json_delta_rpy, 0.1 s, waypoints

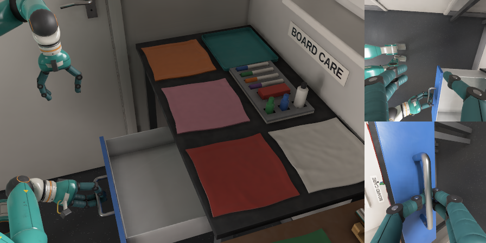R 488 -152 719, 86 1 -51, -51 2 -86, 0, tips 0 -1 142, 12 3 145, -12 3 145. L 441 122 930, -1 0 -100, 100 0 -1, 72, tips 0 45 146, 12 -44 147, -12 -44 147. Base. Camera 525 -846 1622, 22 70 -68, 95 -31 -1

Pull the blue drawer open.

{"right": {"position": {"x": -9.8, "y": -1.0, "z": 2.0}, "rotation": {"roll": -0.1, "pitch": 0.1, "yaw": 0.0}, "thumb": {"thumb_x": 0.0, "thumb_y": 13.0, "thumb_z": -9.2}, "index": {"index_x": 0.0, "index_y": -14.0, "index_z": -7.2}, "middle": {"middle_x": 0.0, "middle_y": -13.3, "middle_z": -7.5}}, "left": {"position": {"x": -0.4, "y": 0.4, "z": 0.0}, "rotation": {"roll": 0.4, "pitch": 0.0, "yaw": -0.2}, "grip": 0.58, "thumb": {"thumb_x": 0.0, "thumb_y": -0.3, "thumb_z": 0.0}, "index": {"index_x": 0.0, "index_y": -0.4, "index_z": 0.0}, "middle": {"middle_x": 0.0, "middle_y": -0.4, "middle_z": 0.0}}, "base": {"forward": 0.0, "left": -0.2, "turn_left": 0.0}}
